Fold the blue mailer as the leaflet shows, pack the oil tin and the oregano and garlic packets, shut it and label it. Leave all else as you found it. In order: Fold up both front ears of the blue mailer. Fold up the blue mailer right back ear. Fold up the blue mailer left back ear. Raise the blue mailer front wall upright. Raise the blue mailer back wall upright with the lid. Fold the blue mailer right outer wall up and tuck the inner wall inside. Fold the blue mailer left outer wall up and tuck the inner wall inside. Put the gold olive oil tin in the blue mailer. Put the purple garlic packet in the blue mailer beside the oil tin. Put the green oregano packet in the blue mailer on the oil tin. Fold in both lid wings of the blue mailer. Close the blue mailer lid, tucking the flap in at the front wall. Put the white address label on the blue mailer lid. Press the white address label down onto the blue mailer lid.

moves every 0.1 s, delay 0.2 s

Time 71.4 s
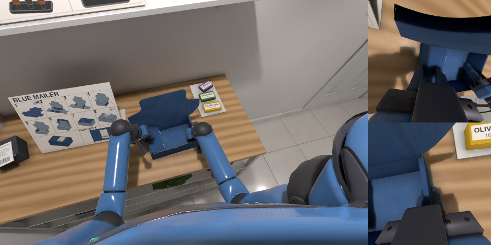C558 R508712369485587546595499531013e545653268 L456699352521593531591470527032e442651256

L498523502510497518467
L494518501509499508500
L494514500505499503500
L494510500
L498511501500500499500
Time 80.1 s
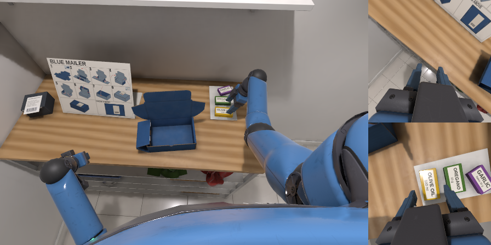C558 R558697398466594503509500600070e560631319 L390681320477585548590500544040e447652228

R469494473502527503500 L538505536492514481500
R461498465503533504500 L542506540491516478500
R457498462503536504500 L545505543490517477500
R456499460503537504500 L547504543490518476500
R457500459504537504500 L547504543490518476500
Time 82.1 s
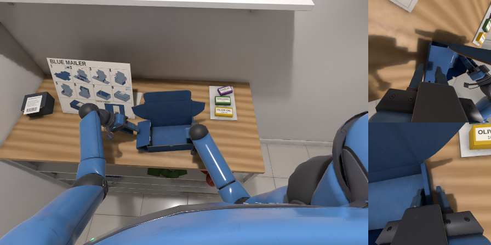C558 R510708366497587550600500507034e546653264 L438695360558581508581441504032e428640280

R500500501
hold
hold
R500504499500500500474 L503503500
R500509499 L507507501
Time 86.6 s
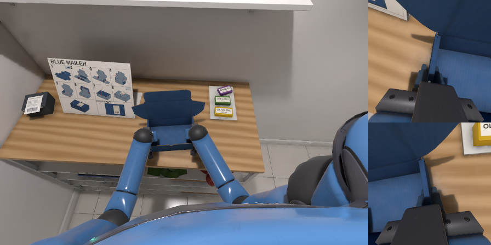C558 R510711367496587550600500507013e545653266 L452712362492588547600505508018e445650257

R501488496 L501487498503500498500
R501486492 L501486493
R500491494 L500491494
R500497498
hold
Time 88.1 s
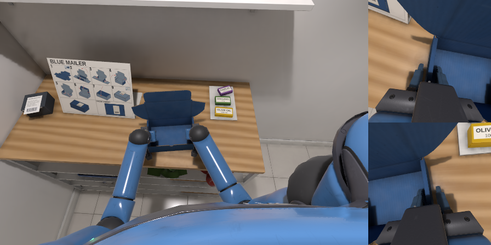C558 R510707363496587550600500507032e547653262 L453706360496586550600500507032e444651251

R501475485 L501477486
R503461478 L501464478
R506454477500497500538 L498457472499499500508
R516468494499487499500 L483464469499497500500
R526488516498476497500 L465475471500494500500
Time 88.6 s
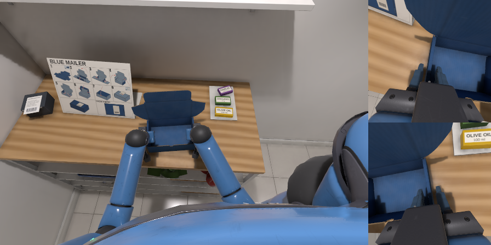C558 R511694356496587550600500508032e549652257 L453695352496586550600500507032e444652245

R532502532497470496500 L453487475500491500500
R535508539497467497500 L447495478500490501500
R538510541497466497500 L445498479501490501500
R541510541497465496500 L444497478501490501500
R542509540497465496500 L444496476501490501500
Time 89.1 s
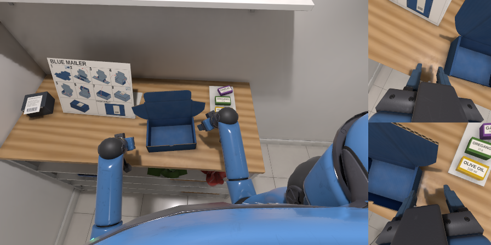C558 R527691369477589539584498555070e547653264 L431684338490586549598500521040e443653232

R541508539497465496500 L446496476501490501500
R538508536497467496500 L450497479500490501500
R535509533498470496500 L453498481500491501500
R530508528498475497500 L459498484501492500500
R523505521498481497500 L467498486501494500500
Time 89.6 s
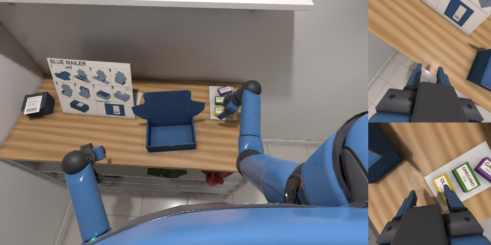C558 R549695390465593514534499594070e553644300 L403682326480585548593500538040e445652227

R515503513499488498500 L478499491500496501500
R506501505500495499500 L490500495
hold
R500500498
hold
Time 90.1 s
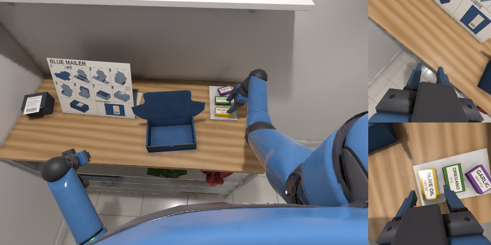C558 R558697398465594503509500600070e560631319 L391682321477585547590500544040e446652228

R499505500
R497513500500500499500
R494521500
R492525500
R493524500
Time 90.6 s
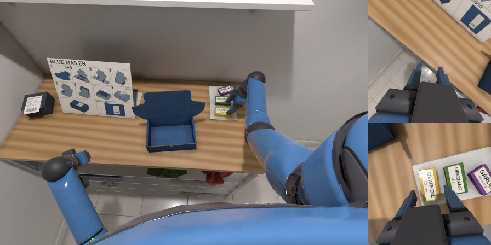C558 R557701398466594503509500600070e560631319 L391682321476585547590500544040e446652228

R495518500
R496511500
hold
hold
R500500500500500500495
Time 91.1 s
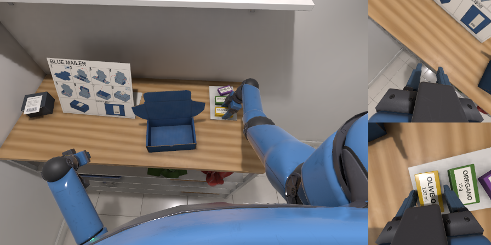C558 R554711398466594503509500600070e559628323 L391682321476585547590500544040e446652228

hold
R500499500
hold
R500500499500500500495
hold
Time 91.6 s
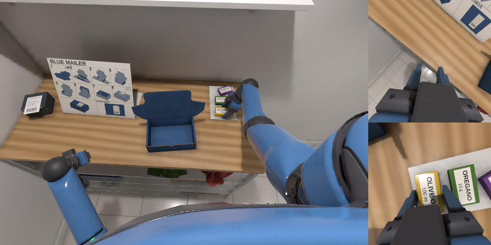C558 R554711398466594503509500600065e559628323 L391682321476585547590500544040e446652228

R500500500500500500495
hold
R500499500500500500495
hold
hold
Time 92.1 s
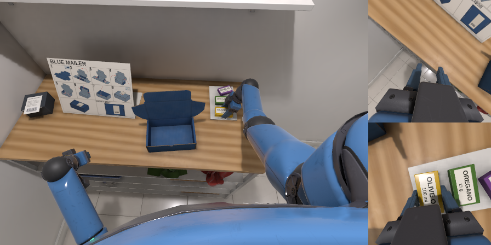C558 R554711398466594503509500600055e559628323 L391682321476585547590500544040e446652228

hold
hold
hold
R500498500
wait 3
R500487499
R499474497
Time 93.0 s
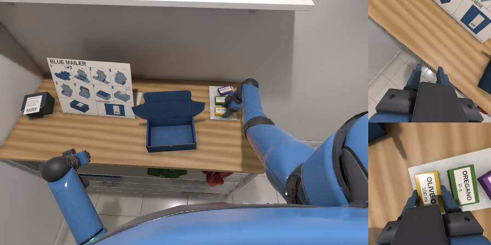C558 R554711398466594503509500600054e559628323 L391682321476585547590500544040e446652228

R495472487500502500500
R490476476500505500500
R487479467500507500500
R483483458500509501500
R480487451499510501500
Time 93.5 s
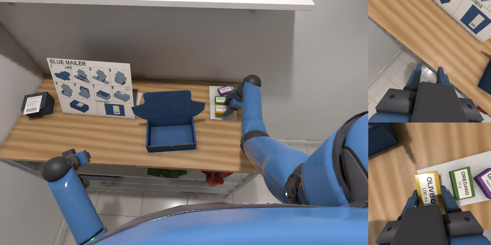C558 R552700393467594505513499599054e556637312 L391682321476585547590500545040e446652228

R478489447499511500500
R475489448500513500500
R468490453500519501500
R460490461499525501500
R454491468499530501500
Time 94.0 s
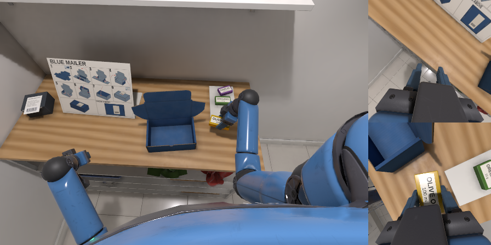C558 R541693367469594512533499594054e549650282 L391682321476585547590500545040e446652228

R451492473500532501500
R451492476500532501500
R452493478500531501500
R452495485500530501500
R451497495500527501500
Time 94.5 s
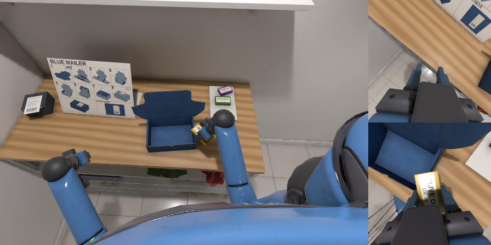C558 R516688350480594526578499563054e547653260 L391682321476585547590500545040e447652228

R450501511499521501500
R449505524499515501500
R449507530500513500500
R452506529500512500500
R463504522500510501500
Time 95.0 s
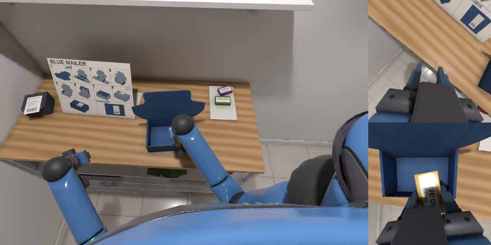C558 R489687351493594533597500523054e540652270 L391682321476585547590500545040e446652228

R476502515500507501500
R489500507
hold
R501499500
hold
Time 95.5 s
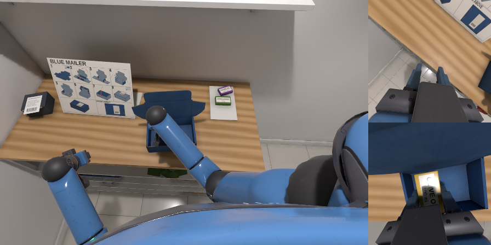C558 R472690361498594533600500507054e527648284 L391682321476585547590500545040e447652228

hold
hold
R500500500
R500500501
hold
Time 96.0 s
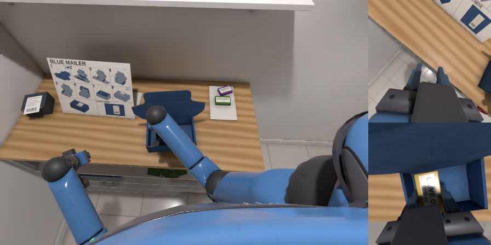C558 R472690361498594533600500507054e527648284 L391682321476585547590500544040e447652228

R500500500
hold
hold
R500505500501500500500
R500515501
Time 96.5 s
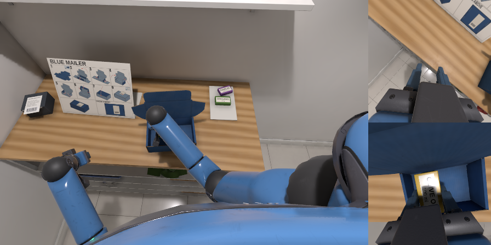C558 R472690362498594533600500507054e526647284 L391682321476585547590500544040e446652228

R500526500501501500500
R501534500
R501535499
R500530499
R500522499
